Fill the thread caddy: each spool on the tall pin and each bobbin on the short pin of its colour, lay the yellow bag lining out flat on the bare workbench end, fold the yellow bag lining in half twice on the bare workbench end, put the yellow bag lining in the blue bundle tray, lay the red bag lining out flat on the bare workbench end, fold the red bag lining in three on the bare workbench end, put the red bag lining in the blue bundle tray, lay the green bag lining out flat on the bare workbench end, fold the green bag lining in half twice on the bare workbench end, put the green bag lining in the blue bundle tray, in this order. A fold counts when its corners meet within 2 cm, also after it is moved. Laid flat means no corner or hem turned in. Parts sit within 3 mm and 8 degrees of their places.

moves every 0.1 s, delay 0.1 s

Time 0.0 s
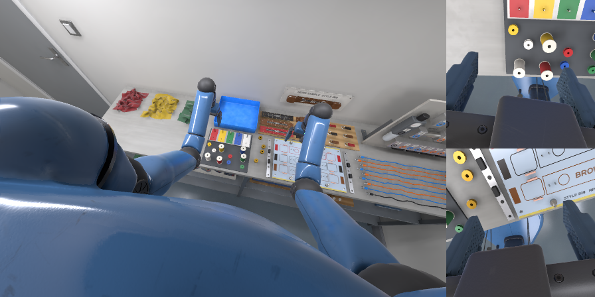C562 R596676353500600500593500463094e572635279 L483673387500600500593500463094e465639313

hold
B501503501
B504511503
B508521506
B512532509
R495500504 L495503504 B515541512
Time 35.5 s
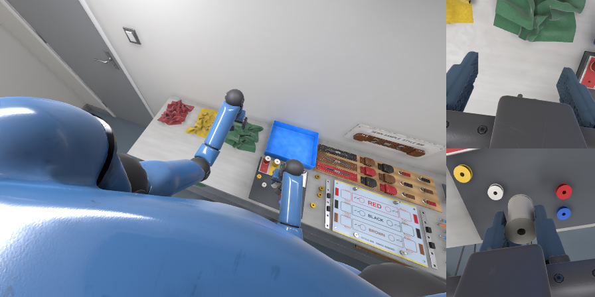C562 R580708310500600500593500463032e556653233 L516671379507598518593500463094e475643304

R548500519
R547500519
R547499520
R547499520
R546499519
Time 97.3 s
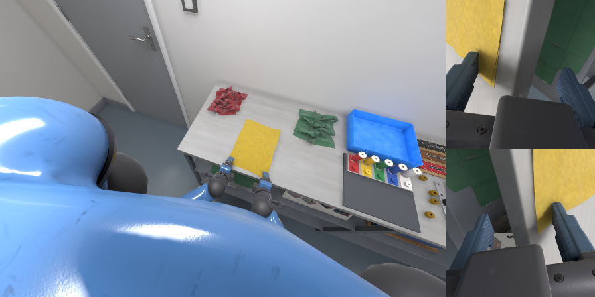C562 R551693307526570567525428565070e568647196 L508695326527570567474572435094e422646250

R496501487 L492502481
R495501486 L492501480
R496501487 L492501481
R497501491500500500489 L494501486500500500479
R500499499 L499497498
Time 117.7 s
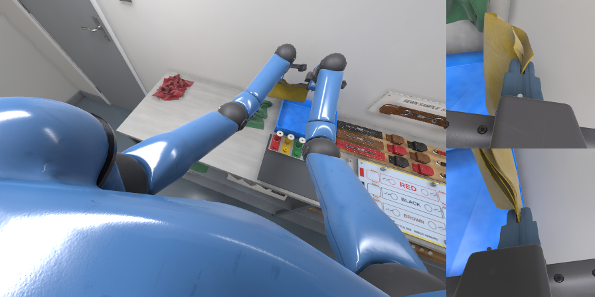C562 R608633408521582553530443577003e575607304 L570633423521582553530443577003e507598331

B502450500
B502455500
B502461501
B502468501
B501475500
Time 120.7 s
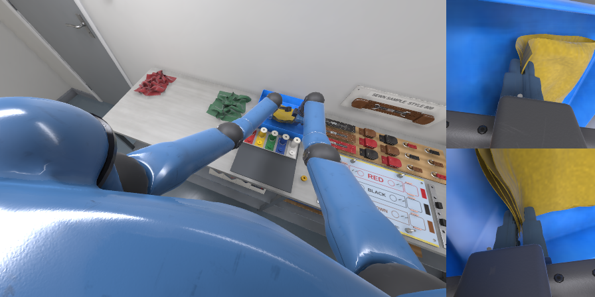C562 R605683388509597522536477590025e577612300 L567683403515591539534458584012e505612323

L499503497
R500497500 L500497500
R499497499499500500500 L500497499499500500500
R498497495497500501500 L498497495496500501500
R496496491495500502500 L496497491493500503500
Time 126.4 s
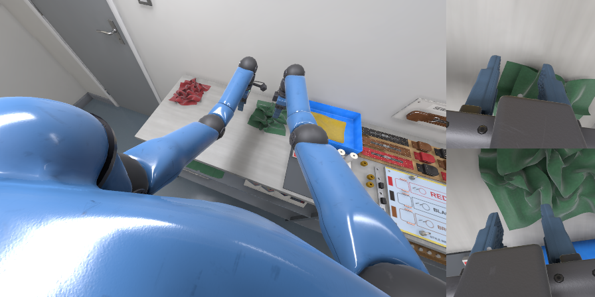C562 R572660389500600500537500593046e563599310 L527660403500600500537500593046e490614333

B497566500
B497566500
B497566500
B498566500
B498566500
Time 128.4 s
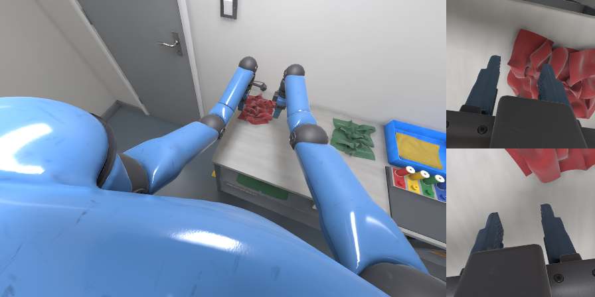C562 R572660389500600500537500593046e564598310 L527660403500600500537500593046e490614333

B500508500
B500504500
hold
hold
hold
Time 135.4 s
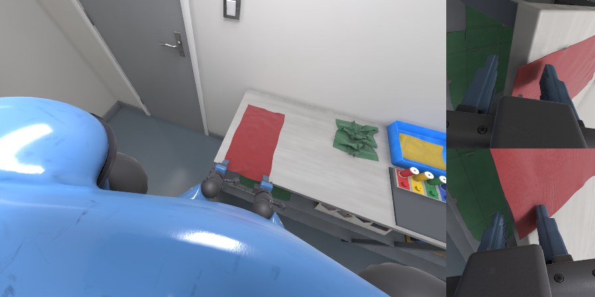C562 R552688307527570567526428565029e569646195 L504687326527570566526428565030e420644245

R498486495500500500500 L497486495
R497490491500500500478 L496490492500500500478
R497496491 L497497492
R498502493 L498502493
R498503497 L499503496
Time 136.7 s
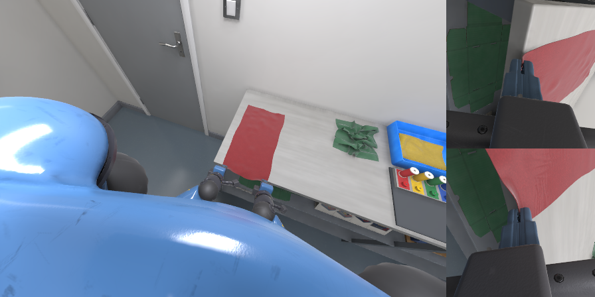C562 R550685303527570566526428565002e572645194 L502685323527570566526428565002e415642246

hold
hold
R503490506498500501500 L502490505499500501500
R506479513496500502500 L505478513496500502500
R509468523492501503500 L509468523492500503500
R513460532489501504500 L513461532489500505500
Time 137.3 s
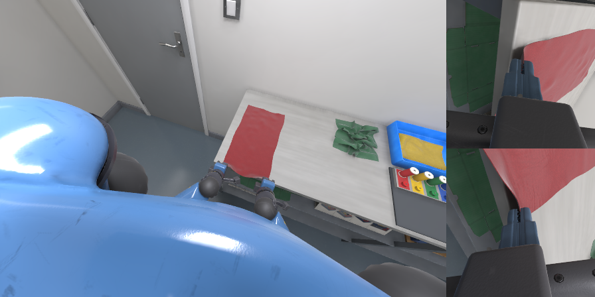C562 R552679307525573563527432568002e565648199 L504679327526573563527432568002e425646246

R515459539487500505500 L516461538486500506500
R516464542485500506500 L517465542485500506500
R518472545483500506500 L518471545484500507500
R519479548483500506500 L518478547483500507500
R520491550483500507500 L519491550483500507500
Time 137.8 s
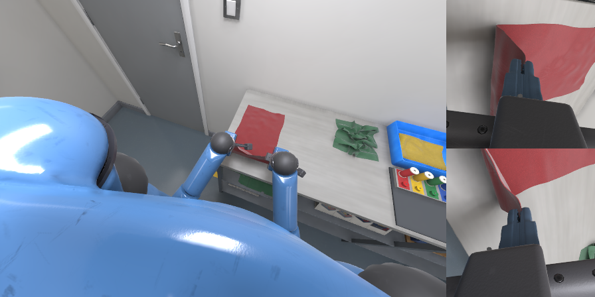C562 R561660329516590541534456583002e554652245 L513660349517590541534455583002e463652278

R520506551483500507500 L520506552484500507500
R519518548484500506500 L519518548485500506500
R517525544485500506500 L517525543485500506500
R515529538486500505500 L515529538486499505500
R513531534489500504500 L514531533488499505500
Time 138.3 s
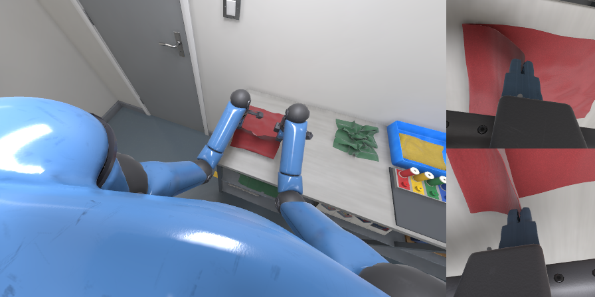C562 R571667356504599510537489592002e561637278 L523667375504599511538488592002e481638308

R511531530492501503500 L512531529491500504500
R510530528 L511529527496500501500
R508527524500500500524 L510526523500500500524
R506521518 L508522517
R503513511 L505514511
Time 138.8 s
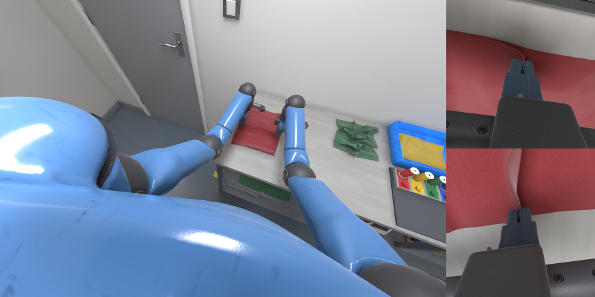C562 R578683370500600499538501593002e565624293 L529683390499600499538501593002e488626322

hold
R499500501501500500500 L501499501
R499498500
R502497504 L502497504
R505495512 L505495511
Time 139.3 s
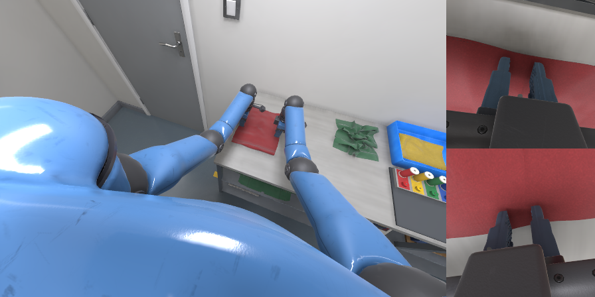C562 R579684374500600500537500593026e566622295 L530684393500600500538500593026e489624324

R504489511502500499540 L504489510502500499540
R499481499505500498540 L499481499505500498540
R494477487508500497540 L494477487508500496540
R491482480513500495540 L492482480512500495540
R490491476516500493540 L490491476516500494540
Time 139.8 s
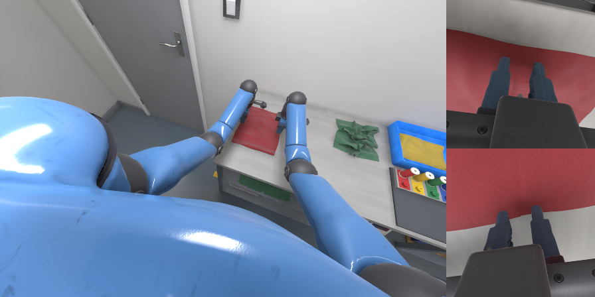C562 R578676373504599510537490592035e563631286 L529676392504599510537490592033e484632316

R489496474518500492536 L489495474519500493539
R488495471522500491500 L488495471522500491500
R486494467525500490500 L487494468525500490500
R485492465526500490500 L486492465526500490500
R487493469524500491500 L487493468524500491500
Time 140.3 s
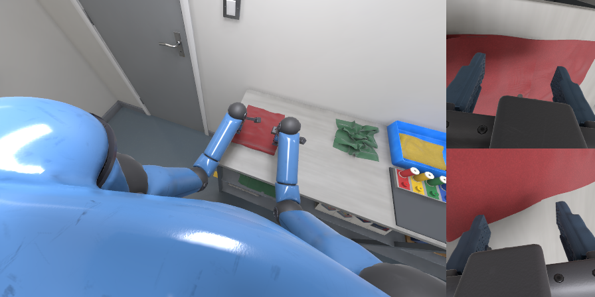C562 R571673357519586547532449580079e555650250 L523673376520586548532449579079e466651283

R492504480518500493500 L491504480518500493500
R496515492512500495500 L496515493512500495500
R500520501 L501521501
R502518504 L502519504
R501510503500500500500 L501510503
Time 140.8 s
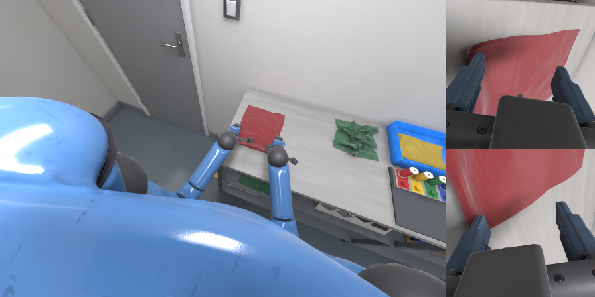C562 R569678351527570566526428565079e554653234 L520678370527570566526428565079e456653270

hold
hold
hold
R497504490 L496504491
R492504479 L491504479
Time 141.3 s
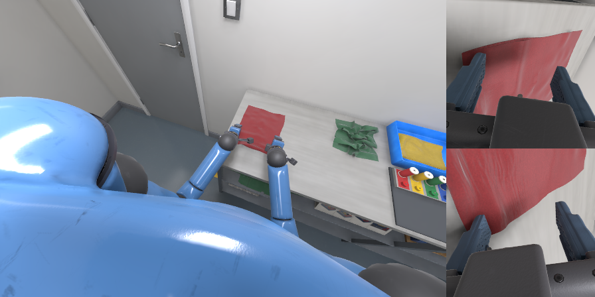C562 R568678351527569567526428564078e554653233 L520678370527569567526428564078e455653269

R487504465 L485504466
R484504455 L481504457
R482504452 L481504453
R483504454 L482504455
R487504464 L485504465
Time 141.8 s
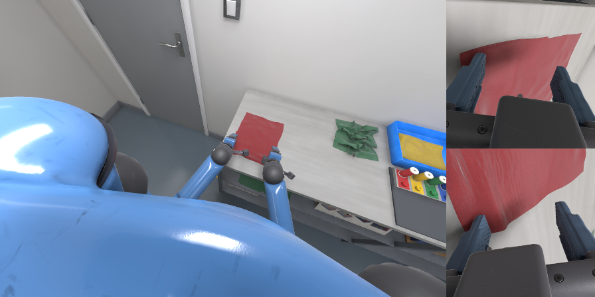C562 R561678331527569567526428564078e557652212 L512678351527569567526428564078e440651253

R491503476 L490503476
R494496486 L494495487
R496488489499500500508 L495488490499500500508
R493486481 L492487481500500500500
R488491469 L488491469
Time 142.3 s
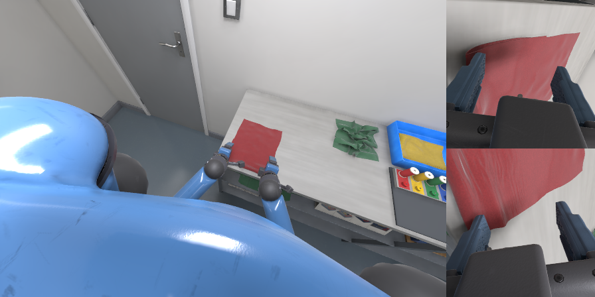C562 R555674317527570566526428565079e561650203 L506674337527570566526428565079e431648246

R488494470 L489494470
R492496479 L492496479
R497499491 L496499491
L499501498
R500501501
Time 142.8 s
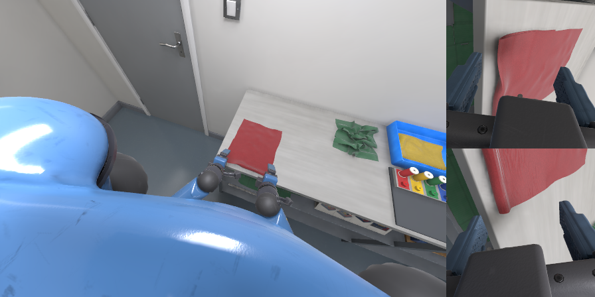C562 R552673309527570567526428564086e567647198 L503673328527569567526428564086e421644245

hold
hold
hold
hold
hold
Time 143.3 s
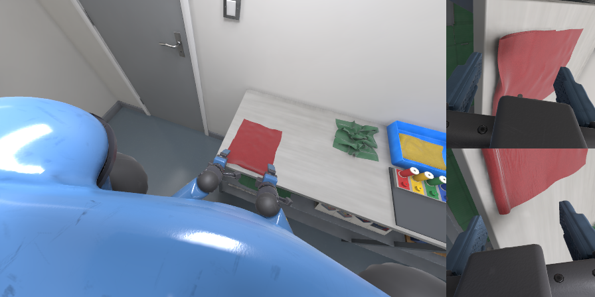C562 R552673308527570566526428565086e567647198 L503673328527570567526428564086e421644245

hold
hold
L500500500
L500500501
hold
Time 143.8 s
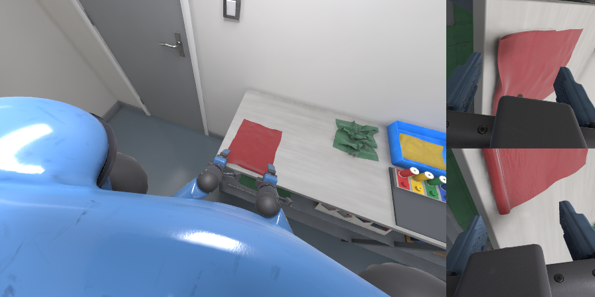C562 R552673308527570566526428565086e567647198 L503673328527570567526428564086e422644245

hold
hold
R500508501500500500497 L501508501
R500518502 L501518502
R501528503 L501528503
R501534504 L501534504
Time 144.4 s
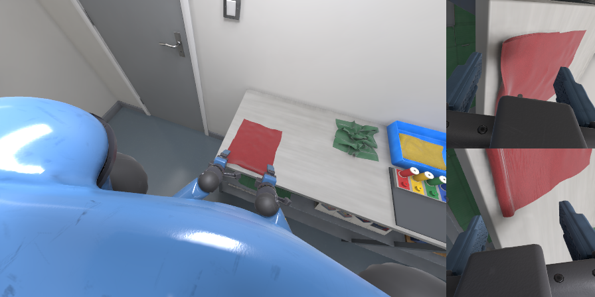C562 R552680309527570566526428565083e567647197 L503680329527570567526428565086e422644244

R500533504 L501533504
R500528503 L501529503
R500522501 L500523501
R500515499 L499516499
R498508494 L497508493
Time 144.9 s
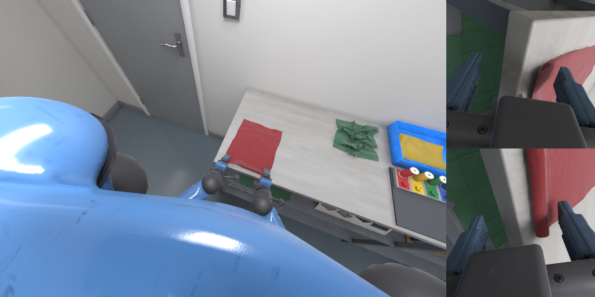C562 R552694310527570566526428565083e566648198 L504694330527569567526428564086e423645244

R495502488 L495502487
R494502483 L493502483
R494502482 L493502482
R494502484 L493502483
R495501488499500500483 L494501487499500501482
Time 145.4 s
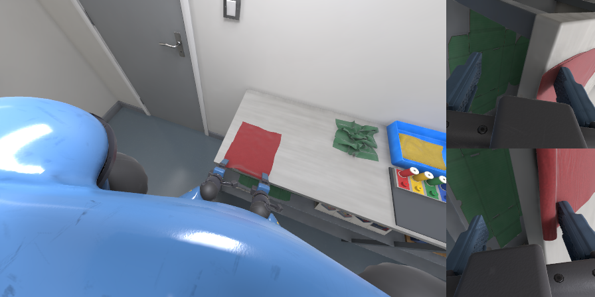C562 R549695303527569567526427564083e573645195 L501695323528569567526427564087e415642246

R500498499 L499497499
R505493509499500501463 L504493511499500500460
R507489516 L507489517
R507487517500500500460 L507488517499500500469
R504485509500500500471 L503486509
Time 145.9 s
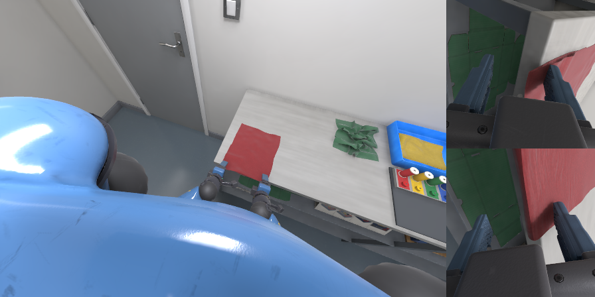C562 R551691307527569567526428564059e569646196 L502691326528569567526428564047e419643244

R500483499499500500468 L500484500499500501481
R497485493 L498485494
R496489491500500500477 L497488491500500500477
R497496491 L496495491
R498502493 L497502493
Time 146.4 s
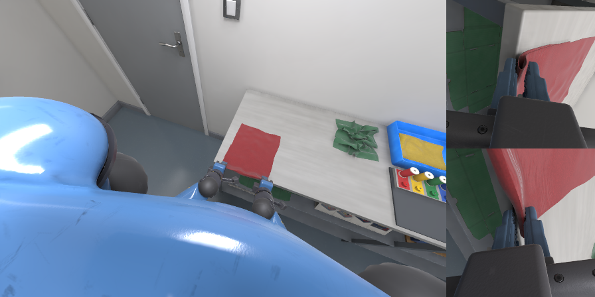C562 R550684305526570566526429565002e571646195 L501684325527570566526428565002e417642244

R498503496
R499502499 L500501499
hold
hold
R503491506498500501500 L503490506498500501500
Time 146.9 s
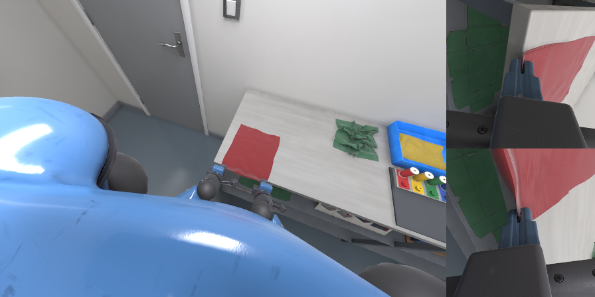C562 R549685304527570567526428565002e572645195 L501685323527570566526428565002e415642245

R506480513495500502500 L506479514495500502500
R511468523491501503500 L511468524491500503500
R514461532488501504500 L515461532488499505500
R517462538486500505500 L517461538486500506500
R518466541485500506500 L518466541484500506500
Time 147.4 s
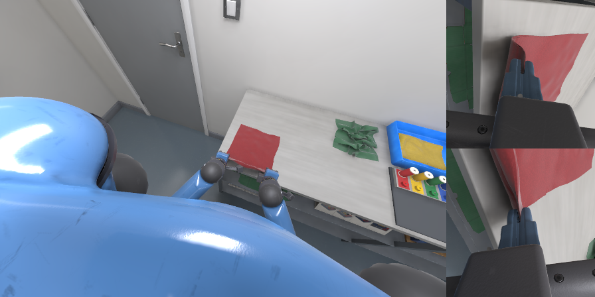C562 R555670315523580555530440574002e557652215 L506670335523580556530440574002e442652256

R519474543483500506500 L519474544483500507500
R520482545483500506500 L520482546483500507500
R521494547483500507500 L521494548483500507500
R522509549483500507500 L522509549483500507500
R521519545484500506500 L521520546484500507500
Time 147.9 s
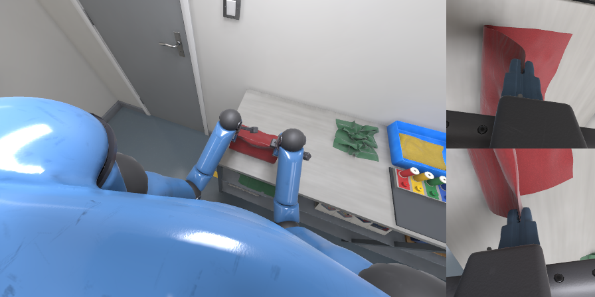C562 R566661340511596527536471589002e557647260 L517661360511596527536471589002e473647293

R518524539484500506500 L518525540485500506500
R514524531486500506500 L515524531486500505500
R510519522490501504500 L511519522489500504500
R505513513494501502500 L506513513494500503500
R501506504498500501500 L502506505498499501500
